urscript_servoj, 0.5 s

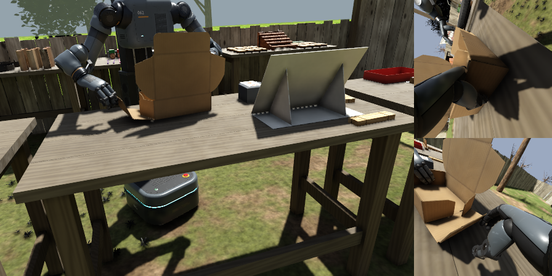R joints -19 27 30 120 68 -78 -23, 408 -422 937, 5 29 -96, 96 25 13, 51, tips 17 14 123, 27 81 125, 6 81 125, -16 80 121. L joints 20 35 -49 112 45 -49 -54, 505 -4 877, 50 -9 -86, 16 99 -1, 5, tips 16 -45 122, 25 -67 123, 6 -67 124, -14 -67 121. Torso joints 731. Base. Camera 1544 -858 1249, -70 59 -39, 66 75 -4
servoj([-0.3285, 0.4642, 0.5222, 2.0870, 1.1898, -1.3667, -0.3966]) # right
rq_move(120) # right
set_thumb([0.017, 0.014, 0.123]) # right
set_index([0.027, 0.081, 0.125]) # right
set_middle([0.006, 0.081, 0.125]) # right
set_ring([-0.016, 0.080, 0.121]) # right
servoj([0.3540, 0.6154, -0.8560, 1.9548, 0.7910, -0.8535, -0.9365]) # left
rq_move(242) # left
set_thumb([0.016, -0.045, 0.122]) # left
set_index([0.025, -0.067, 0.123]) # left
set_middle([0.006, -0.067, 0.124]) # left
set_ring([-0.014, -0.067, 0.121]) # left
set_torso([0.731])
set_base([0.000, 0.000, 0.0000])

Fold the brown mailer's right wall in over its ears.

servoj([-0.2335, 0.5196, 0.4630, 2.1459, 1.3377, -1.4773, -0.5225]) # right
rq_move(98) # right
set_thumb([0.017, 0.010, 0.123]) # right
set_index([0.028, 0.087, 0.124]) # right
set_middle([0.006, 0.084, 0.125]) # right
set_ring([-0.016, 0.083, 0.121]) # right
servoj([0.3401, 0.6127, -0.8644, 1.9413, 0.7742, -0.8319, -0.9473]) # left
rq_move(255) # left
set_thumb([0.019, -0.059, 0.117]) # left
set_index([0.026, -0.064, 0.123]) # left
set_middle([0.006, -0.066, 0.123]) # left
set_ring([-0.014, -0.065, 0.120]) # left
set_base([0.000, 0.000, -0.0001])
